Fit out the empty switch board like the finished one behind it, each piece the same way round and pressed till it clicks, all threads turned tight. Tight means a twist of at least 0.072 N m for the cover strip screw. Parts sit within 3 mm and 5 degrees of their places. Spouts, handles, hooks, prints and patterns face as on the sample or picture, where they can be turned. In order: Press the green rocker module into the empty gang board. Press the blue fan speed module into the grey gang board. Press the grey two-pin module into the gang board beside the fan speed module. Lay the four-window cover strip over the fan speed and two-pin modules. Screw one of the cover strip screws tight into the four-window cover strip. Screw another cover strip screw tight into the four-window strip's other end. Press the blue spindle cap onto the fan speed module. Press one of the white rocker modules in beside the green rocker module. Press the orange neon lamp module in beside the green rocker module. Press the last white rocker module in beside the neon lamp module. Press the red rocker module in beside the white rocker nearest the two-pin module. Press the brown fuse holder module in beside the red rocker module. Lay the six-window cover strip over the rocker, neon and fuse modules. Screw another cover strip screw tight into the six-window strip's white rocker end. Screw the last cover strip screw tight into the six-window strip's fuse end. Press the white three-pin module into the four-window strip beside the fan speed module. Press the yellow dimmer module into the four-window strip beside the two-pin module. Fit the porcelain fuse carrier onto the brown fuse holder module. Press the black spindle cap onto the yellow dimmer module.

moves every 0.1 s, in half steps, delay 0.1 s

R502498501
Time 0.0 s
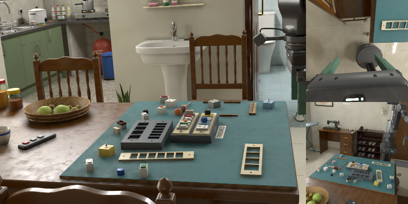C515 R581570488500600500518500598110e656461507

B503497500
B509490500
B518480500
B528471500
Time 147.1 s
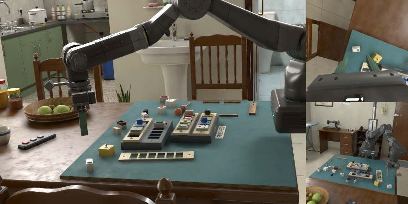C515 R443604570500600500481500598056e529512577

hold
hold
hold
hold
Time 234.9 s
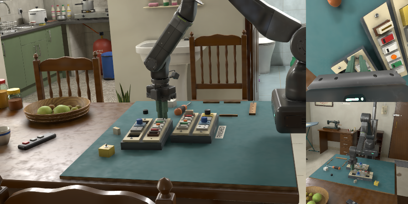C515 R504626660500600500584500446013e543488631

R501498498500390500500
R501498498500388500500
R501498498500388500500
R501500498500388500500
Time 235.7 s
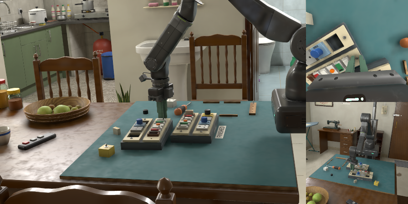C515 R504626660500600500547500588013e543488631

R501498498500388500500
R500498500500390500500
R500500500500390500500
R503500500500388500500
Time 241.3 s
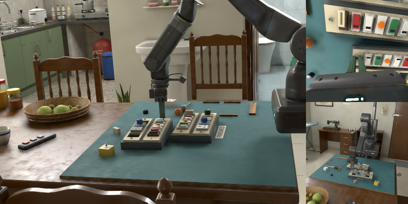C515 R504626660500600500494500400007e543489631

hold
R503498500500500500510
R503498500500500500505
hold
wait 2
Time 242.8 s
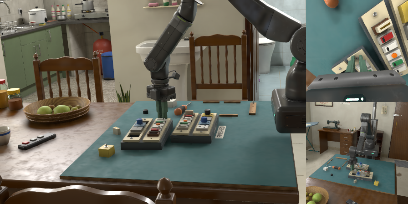C515 R504626660500600500581500441012e543488631

R503498500500394500500
R501498498500396500500
R501498498500396500500
R500500500500394500500
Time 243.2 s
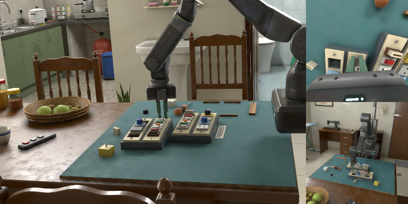C515 R504626660500600500599500516012e543488631

R500500500500394500500
R503498500500394500500
R503498500500394500500
R501498498500394500500
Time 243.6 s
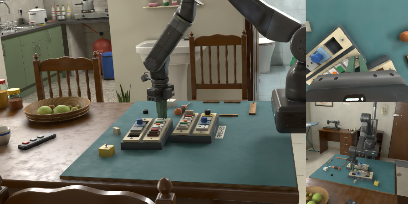C515 R504626660500600500559500581012e543489631

R501498498500394500500
R501498498499394502500
R501498498499394502500
R501500498500394500500
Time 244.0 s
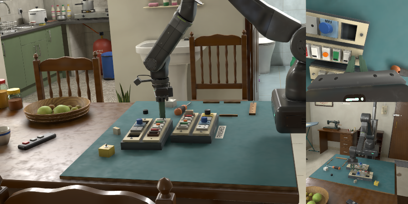C515 R504626660500600500484500599012e543488631

R503500500500394500500
R503498500500396500500
R500498500502418501500
R501498498502460501500
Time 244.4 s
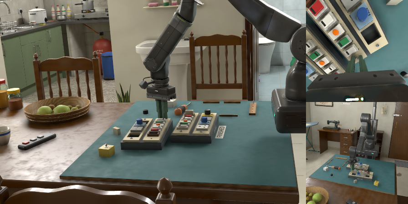C515 R504626660501600499419501558012e543489631

R501498498500490500500
hold
hold
R503500500500500500488
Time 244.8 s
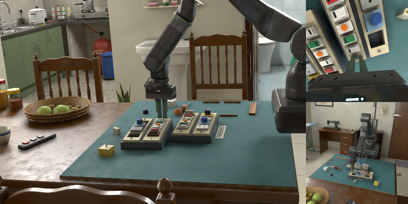C515 R504626660500600500410500543012e543488631

hold
hold
hold
R501500498500524500500
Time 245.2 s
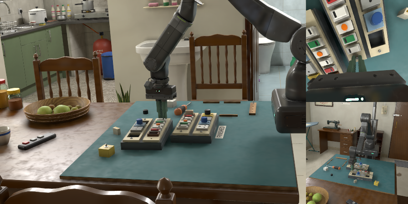C515 R504626660500600500410501543008e543489631

R501500498500566500500
R501500498500596500500
R501500498500604500500
R500500500500604500500
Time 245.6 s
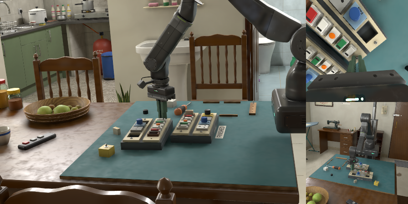C515 R504626660500600500442501582008e543489631

R500500500500606500500
R500500500500606500500
R500500500500606500500
R500500500500606500500
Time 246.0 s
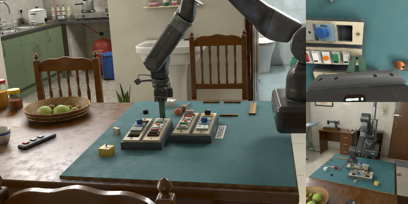C515 R504626660500600499517501599008e543489631

R500500500500606500500
R500500500503606500500
R500500500503606500500
R500498500500606500500
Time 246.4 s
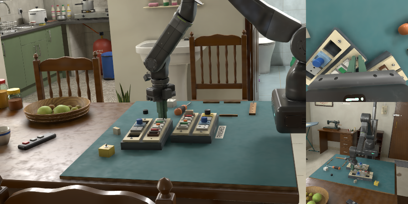C515 R504626660500600500582499558008e542489631

R501498498499606502500
R501498498500606500500
R501498498500606500500
R501498498502606501500
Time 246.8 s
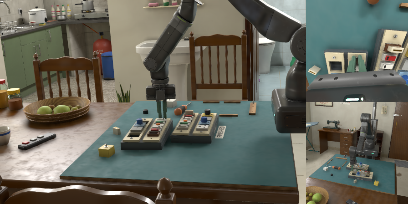C515 R504626660501600500599499483007e542489631

R500498500502606501500
R500498500500606500500
R500498500500606500500
R500498500502608501500
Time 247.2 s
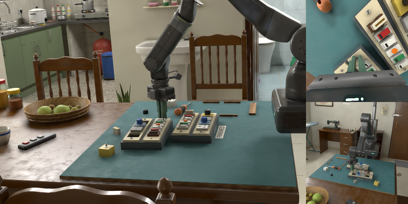C515 R504626660500600500558500418008e542489631

R500498500502608501500
R503498500500582500500
R503498500500540500500
hold
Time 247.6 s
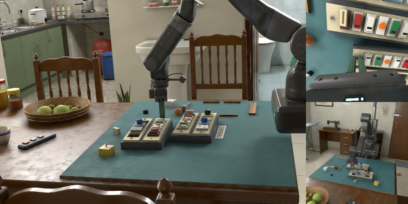C515 R504626660500600500496500400008e542489631

hold
R503498500500500500510
R503498500500500500505
hold
hold
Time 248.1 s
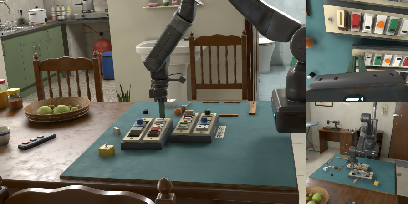C515 R504626660500600500494500400009e543489631

hold
hold
hold
R501492498
R503482500500498500500
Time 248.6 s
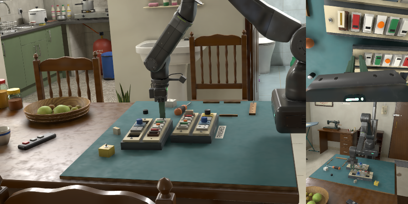C515 R504626660500600500494500400012e543488631

R513466506500490500500
R530454515500476500500
R552460528500456500500
R573478538500438500500
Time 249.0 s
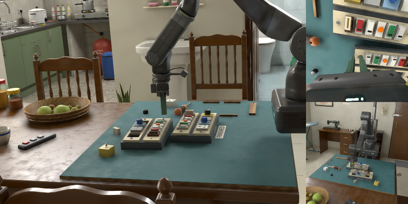C515 R507620662500600500503500400012e547483631

R583492544500430500500
R586496544500426500500
R586498544500424500500
R586500544500424500500
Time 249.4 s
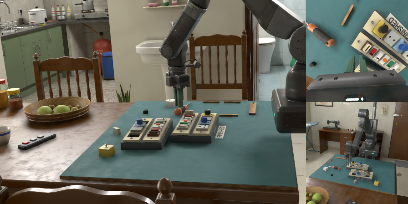C515 R523617671500600500550500414012e555478638

R585500546500424500500
R587498545500424500500
R587498545500426500500
R586498544501426498500
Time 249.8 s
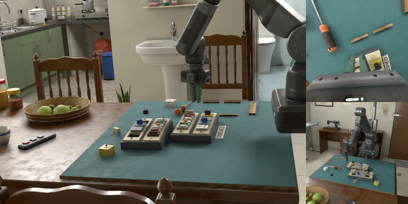C515 R541617681499600499589500454012e563475647

R585498546503424500500
R585498546502424501500
R586498544500424500500
R586498544501424498500
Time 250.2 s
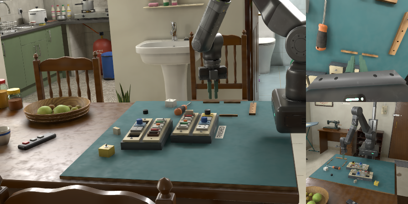C515 R559617692499600500600501508012e573474657

R586500544501424498500
R586500544501424498500
R586498544501424498500
R586498544500424500500
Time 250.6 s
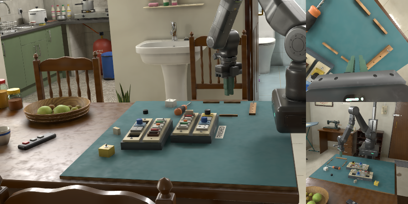C515 R578617702500600500580501560012e584474666

R584502543500426500500
R582508543501428498500
R571524537501436498500
R559540529500448500500
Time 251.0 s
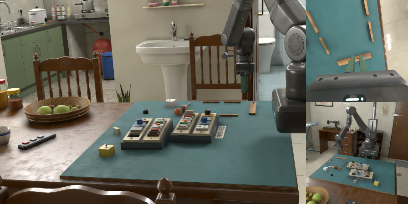C515 R596618712500600499537501593012e595475674

R537536518500466500500
R518522507501482498500
R504508501
R501502498
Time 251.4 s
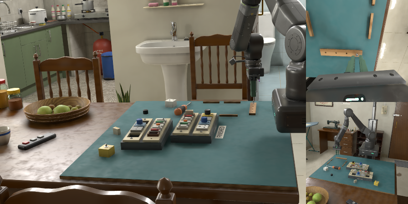C515 R604625717500600499510501599012e599481682

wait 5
R500498497
hold
hold
hold
R500508497502500501508
